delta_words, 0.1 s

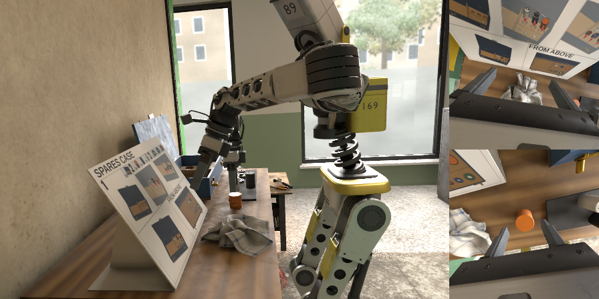R 10 320 998, 0 100 0, 10 0 99, 66. L -78 223 775, -42 91 4, 11 0 99, 110. Base. Camera 403, -1 19 98, 100 6 0

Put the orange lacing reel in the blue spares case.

R right 1 down 10 away 1 B500500500
